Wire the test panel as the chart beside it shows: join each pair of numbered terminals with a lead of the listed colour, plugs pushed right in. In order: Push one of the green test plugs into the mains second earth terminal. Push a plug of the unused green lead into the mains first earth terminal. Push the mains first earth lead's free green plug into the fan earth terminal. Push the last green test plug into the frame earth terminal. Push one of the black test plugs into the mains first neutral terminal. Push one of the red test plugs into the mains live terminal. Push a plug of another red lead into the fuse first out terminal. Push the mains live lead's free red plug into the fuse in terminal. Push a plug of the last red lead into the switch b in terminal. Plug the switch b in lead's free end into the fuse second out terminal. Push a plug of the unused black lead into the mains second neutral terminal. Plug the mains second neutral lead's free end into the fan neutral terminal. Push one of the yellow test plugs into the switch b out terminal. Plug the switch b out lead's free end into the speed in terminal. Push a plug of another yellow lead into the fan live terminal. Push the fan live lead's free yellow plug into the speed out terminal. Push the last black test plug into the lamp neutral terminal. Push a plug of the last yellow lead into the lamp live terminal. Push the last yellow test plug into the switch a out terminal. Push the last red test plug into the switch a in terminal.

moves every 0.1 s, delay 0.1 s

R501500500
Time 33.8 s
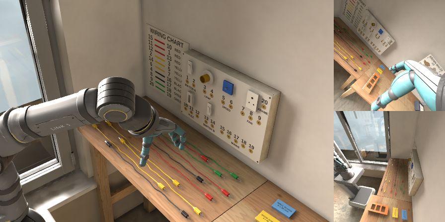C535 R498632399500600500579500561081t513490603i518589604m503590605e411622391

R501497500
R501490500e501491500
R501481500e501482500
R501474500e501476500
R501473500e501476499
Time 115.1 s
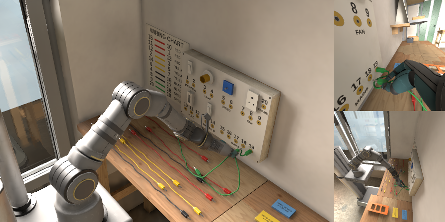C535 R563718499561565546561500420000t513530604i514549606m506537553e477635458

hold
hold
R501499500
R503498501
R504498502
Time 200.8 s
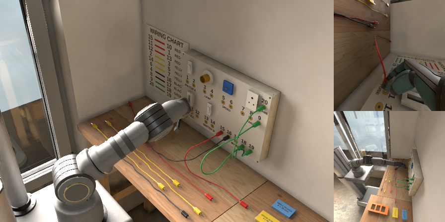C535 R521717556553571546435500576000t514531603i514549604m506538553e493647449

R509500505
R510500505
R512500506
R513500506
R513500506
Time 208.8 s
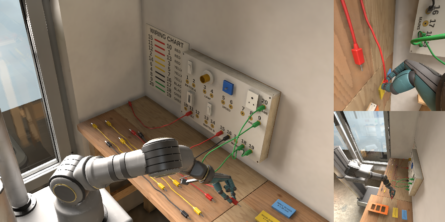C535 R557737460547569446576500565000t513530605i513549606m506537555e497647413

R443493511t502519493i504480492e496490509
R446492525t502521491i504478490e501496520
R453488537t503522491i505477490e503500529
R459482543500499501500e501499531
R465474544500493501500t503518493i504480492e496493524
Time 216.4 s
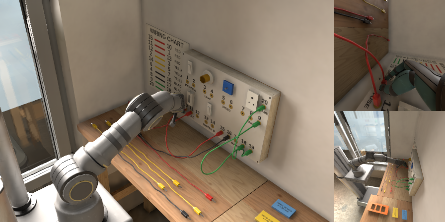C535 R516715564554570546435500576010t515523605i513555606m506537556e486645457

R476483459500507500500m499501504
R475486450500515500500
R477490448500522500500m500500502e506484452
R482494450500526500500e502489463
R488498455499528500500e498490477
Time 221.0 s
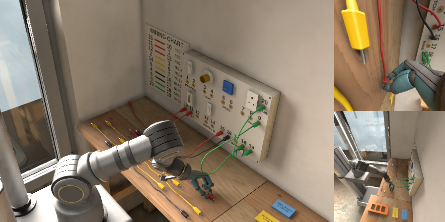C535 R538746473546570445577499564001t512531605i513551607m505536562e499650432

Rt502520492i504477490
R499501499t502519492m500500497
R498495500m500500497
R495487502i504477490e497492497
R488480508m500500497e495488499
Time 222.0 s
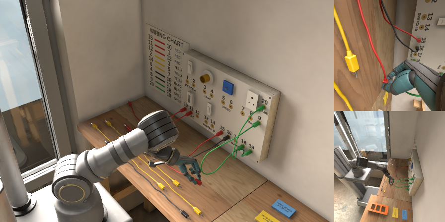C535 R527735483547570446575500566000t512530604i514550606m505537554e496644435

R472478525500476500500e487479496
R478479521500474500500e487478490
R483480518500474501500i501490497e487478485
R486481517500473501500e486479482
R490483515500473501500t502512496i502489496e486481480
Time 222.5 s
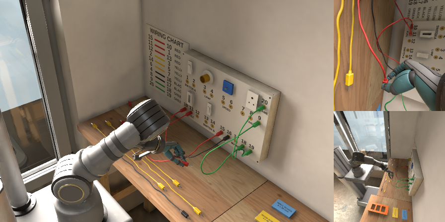C535 R515725495564570468544500590001t513530604i513550606m505538553e490634433

R492484515500474500500e486483480
R495485514500474500500e488486479
R497486515500474501500t502510497i501490497e491490479
R499487516500473501500t502511496i501489496
R502489517500474501500t502513495i502486495
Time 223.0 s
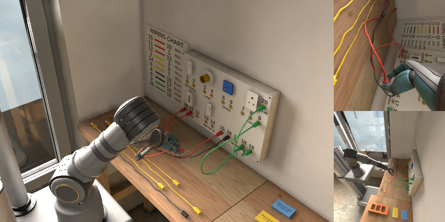C535 R512718503571570498502501600001t513530604i514550606m505538553e484627424

R504490518500474501500t501511496i501488496
R507491519501474501500t501513496i501486495
R510492521501473501500t502515495i502484494
R513494523501473500500t502516494i503482493
R517496528500474500500t502518493i504480492
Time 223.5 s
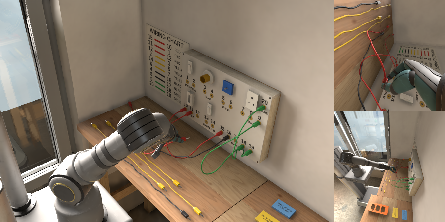C535 R514714512566571525464500593000t513531604i513550606m505537553e486629416

R521499532500475500500t502520492i504479491
R524503536500481501500
R525506536500489501500
R524507532
R521507526500499500500
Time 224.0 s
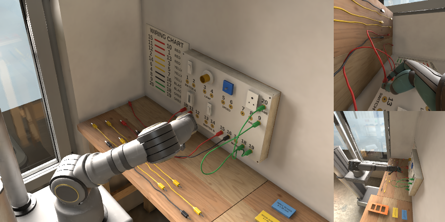C535 R525714529553571546434500575000t513531604i513550606m505537553e496643421

R517505519
R513503513
R508501506t502514495i503485494
R503500502t501509497i502490497
hold
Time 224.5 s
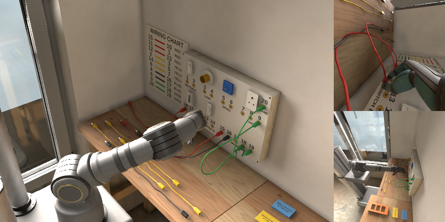C535 R532717536553571546434500575000t513531604i514550606m505537553e499649430

hold
Ri501489496
hold
R501499499
R502498498
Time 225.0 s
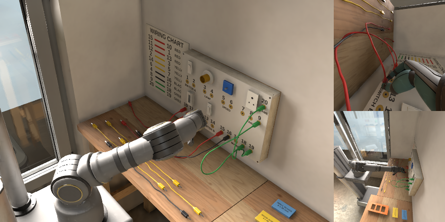C535 R532716536553571546434500575001t513531604i513550606m505537553e499649430

R504498499
R505499502
R505500503
R504500503
R504499503
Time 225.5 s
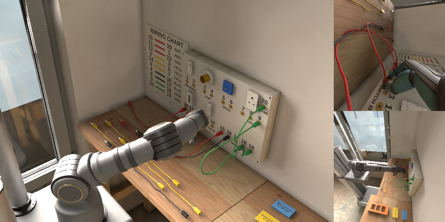C535 R533716537553571546434500575001t513531604i513550606m505537553e499650431

R503499503
R503500503
R503500502
R503500501
hold
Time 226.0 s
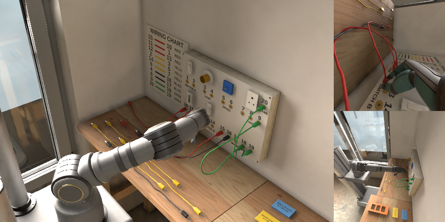C535 R535716538553571546434500575001t513531604i513550606m505537553e499650432

hold
hold
R501499501501501500500t500511496i502487496
R502499503501502499500t500513495i502485495
R504500504501503499500t501514495
R506500505t501515495i503483494
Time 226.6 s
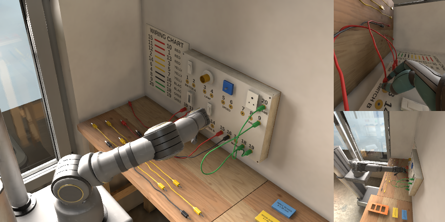C535 R535716539554571546435500576000t513531604i513550606m505537553e499651433

R508500506500502500500t501518493i503481492
R510500506t501521491i504478490
R509500506t501523489i502475488
R508500505t501525488i499473486e499502508
R510500505t502527486i503470483
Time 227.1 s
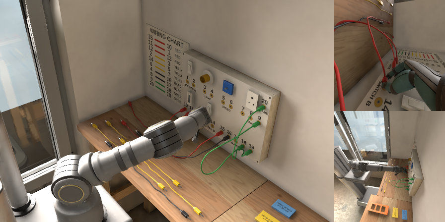C535 R537716541554571545437500577000t514532604i516550606m505537553e499652435

R511500505
hold
R510500504
hold
hold
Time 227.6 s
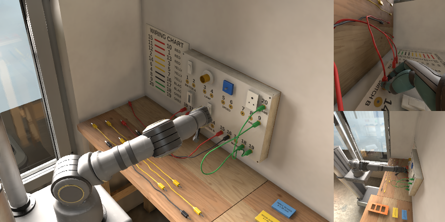C535 R538716541554571545436500577000t517532604i514549606m505537553e499652437

R503501502t500521491i504477489
R498502500500500500500t499507498i501492498
R498502500t500499500i500501500
R499501500
R497501498t500499500i500502500
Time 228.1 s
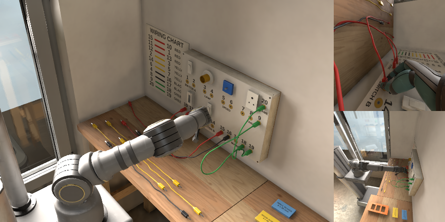C535 R537717541554571545436500577002t516529605i513551606m505537553e499651436

R494500496t500499500i500502500
R492500494t501497499i500504499
R492499493i500503500
R492500492i500502500
R493499493t499499500m500500502
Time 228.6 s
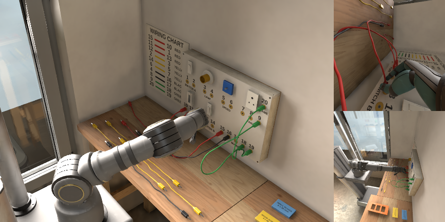C535 R535717539554571545436500577007t517526604i514554605m505537553e499650434

R495500495t497500501m500500505
Rt497500501m500499507
R500500499t497500500i499499499
Rm500501503
Rm500500502
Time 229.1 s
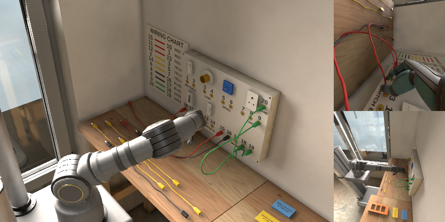C535 R533717537554571545436500577007t514526604i513554605m505536559e498649432

Rt499504500i500496500m500500503
Rt499503500
Rt500503500
Rt500504500i501496500
Ri500496500
Rt500503500i501496500
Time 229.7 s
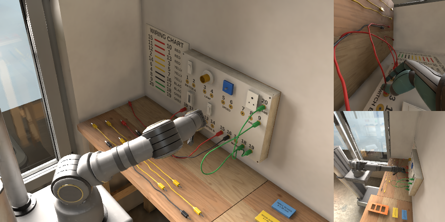C535 R533717537554571545436500577002t513529604i513550605m505537562e499649432

Rt500504500i500495500
Ri501495500
Rt500504500i501495499
Rt500502499i501497499
Rt500508498i501492498m500500499
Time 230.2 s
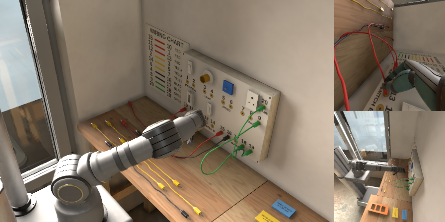C535 R533717537554571545436500577000t513532605i514545606m505537562e498649432

Rt500507498m500500497
R501500501
R503500502m500500497
R505500504m500500497
R507500505t500508497i501492497
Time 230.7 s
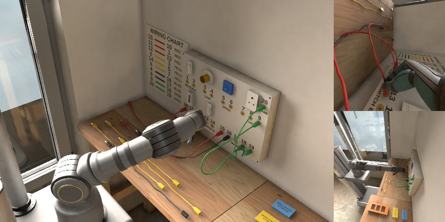C535 R533717537554571545436500577000t513532605i514545606m505537559e499649432

R509500506t500509497i501491497m500500497
R511500507t500510496i502490496
R513500508t500512497i502488496m500500497
R514500509t499513496i502487495
R513501509
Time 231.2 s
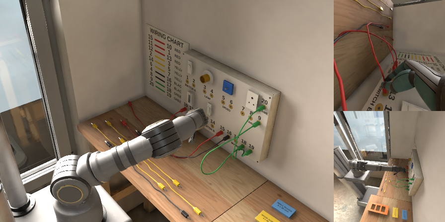C535 R533716538553572545436500577000t516532605i514545606m505537555e499650434

R511501507i502486495m500501498
Rt497515495
R510502505
hold
hold
R506502501t497514495i502490496m500500501
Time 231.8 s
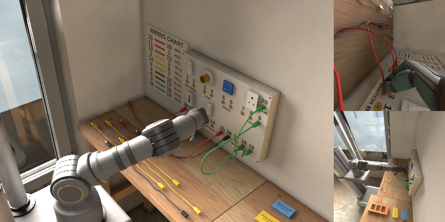C535 R535716540553572545436500576000t517530606i514543605m505538553e499650435

R502502497500500500500t496506497i500499499m500499504
R501502497t496497499i499511501m500499507
Rt496493499i498514501m500500506
Rt497492499i498515499m500500505
R501499499t499494500i499514498m500500504
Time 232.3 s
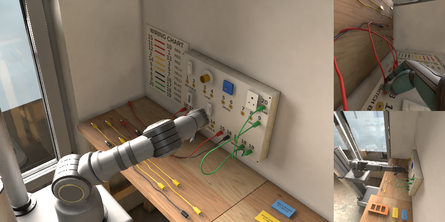C535 R535717539553572545436500577005t513527605i513550607m505537559e499650434

R496494497500500501500t500498500i500505497
R490487494500502502500i500500499
R481483494500507505500i500496500
R472483496499513509500
R466488503498519512500
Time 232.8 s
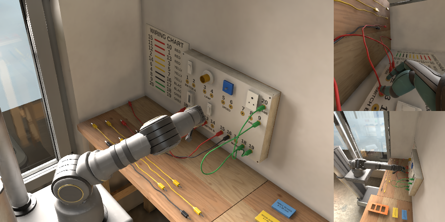C535 R532713537553573543438498579012t513523604i512557605m505537562e497645432

R463494511498523513500
R463499517499526513500
R464501520500527512500
R466502521501528512500
R466503521502528512500
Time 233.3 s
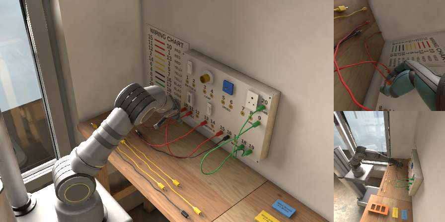C535 R513711543548585521476489597010t513523604i513555605m505537562e481630444

R466504521504527513500
R465504521506527513500e452499533
R466505520507526513500e463503526
R465507519509525514500e475506519
R466508516511523516500e486507514
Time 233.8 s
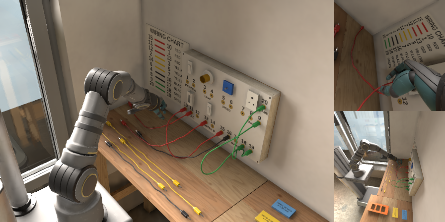C535 R497714553536593510523481595010t513523604i513555605m505537562e459626462

R466509514513521517500e494507510
R468508513515518519500
R470509512516516520500
R474510510517513521500
R476511509517510522500
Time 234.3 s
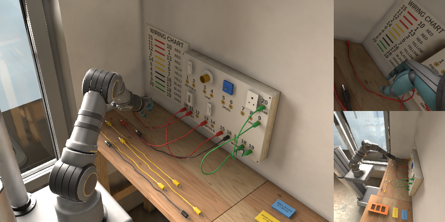C535 R481718560512596524558473577010t513523604i513555605m505537562e456629467

R479512507517507524500
R482512507517504526500
R485512507516502527500
R487513507515500527500
R489515508514498527500
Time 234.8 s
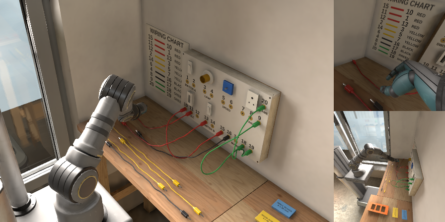C535 R470724565479585549574480565010t513523604i513555605m505537562e467635467

R490518509513497527500
R491522510510498525500
R490525510508499521500
R491525510505499513500
R493521508
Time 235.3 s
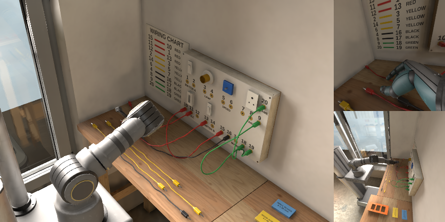C535 R464733570450561561576498565010t513523604i513555605m505537562e486656465

R496513504501500502500
R498505501500500501500
hold
hold
hold
R495502505500501500500
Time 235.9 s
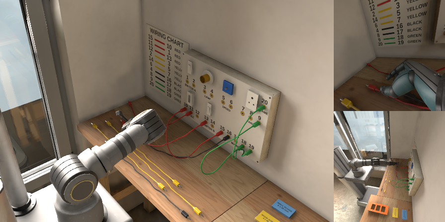C535 R462737572447559561576500565010t513523604i513555605m505537562e487664466

R490506510500503500500
R485510516500505500500
R483514517500506500500
R485515516500505500500
R488516512500504500500
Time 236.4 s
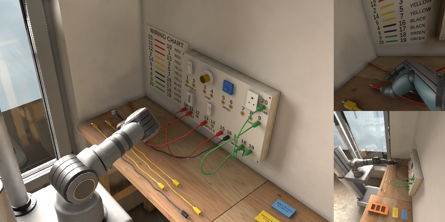C535 R458741577450559564579500561010t513523604i513555605m505537562e482667472

R493513508
R496511504
hold
hold
hold
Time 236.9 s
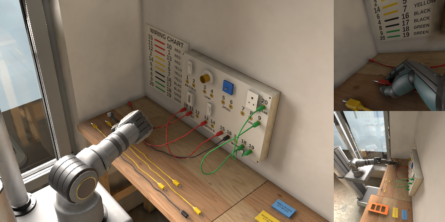C535 R454746581453559566581500558010t514523604i513555605m505537562e477672476

Rt500507499i501494499m500500499
Rt500514496i502487496m500500497
Rt501520493i503481493
Rt500517494m500500497
R501496499m500500497
R501488499500501500500i502486495e502492498
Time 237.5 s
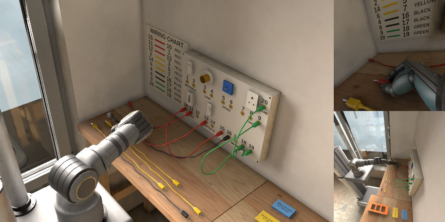C535 R454747581453559566581500558001t515530603i514549604m506537559e477673476

R505478497499504500500t500512496i501488496m500500497e502481497
R511470493497508501500t500506498i500494498e502471495
R521465488495511502500t501504499i501496499m500500497e501459491
R531465482492514503500t501505498i501494498e500453487
R540466476490517502500t501508497i501492497m500500498e497450484
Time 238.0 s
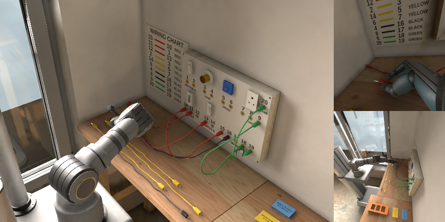C535 R458737579458560568586503551001t513529604i513550604m506537555e478663474

R546468472489519502500t501510496i502490496m500501498
R548469469488520501500t501512496i502488496
R548470468489521501500t501514495i502487495
R547471467490522499500t501515494i502485494
R546472466491524497500
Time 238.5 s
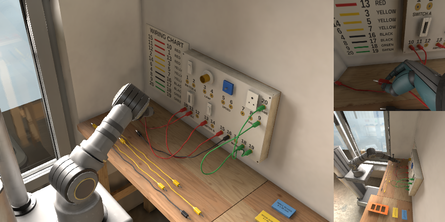C535 R477724568474570567596511525001t514530603i514549604m506538553e475641466

R543474465493526495500t501516494i503484493
R539477466495527494500
R535482469498527494500e496492494
R530487473501527493500
R526494477503527493500
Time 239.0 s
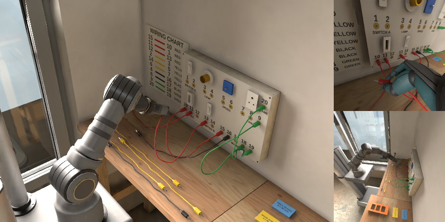C535 R499711550508577563598506481001t514530603i513549604m506538553e471631459

R522498481504526492500
R520503486506526492500
R518506489507526493500
R519510495508525494500t501513496i502487495
R522513500508523495500t501511496i502489496
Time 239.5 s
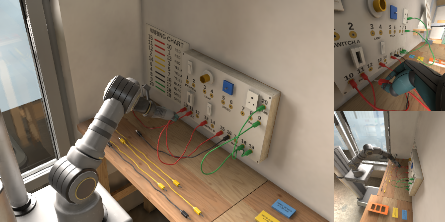C535 R510711542543570558581498442001t514530603i513549604m506538553e470635465

R524513507506518495500t501505499i501494499
R525512513504512497500i501494498
R523508514502507499500t501507498i502491497
R518505512t501510497i502490496
R512502508t500509497i501492497
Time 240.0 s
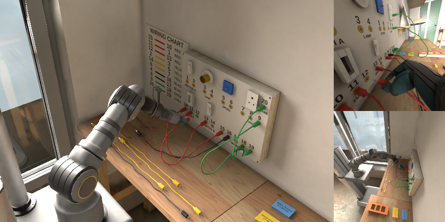C535 R521716545561562549563500422002t514529604i514549604m506538553e471649474

Rt500507498i500495498
hold
Ri501494498
Ri501493498
hold
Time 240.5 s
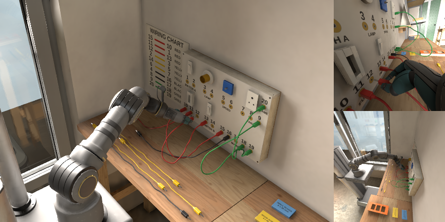C535 R524717547562562549562500422002t514529604i513550604m506538553e471652475

R501499500
R501500501
R502500502
R503500503
R504499503
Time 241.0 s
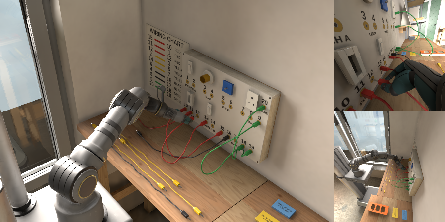C535 R525717548562562549562500422002t514529604i513549605m506538553e471653476

R504499502
R504499502
R504499502
hold
hold
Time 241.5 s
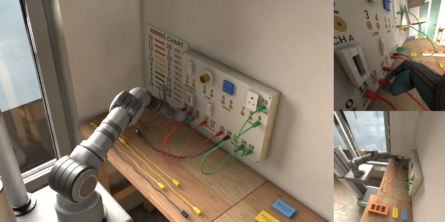C535 R526717549562562549562500422002t514529604i513549605m506538553e471655476

hold
R503500500t501510497i502490497
R504500501500499500500t501511496i502489496
R506500503
R506499504t501514495i502486494
R507500505500499500500t502517494i503483493
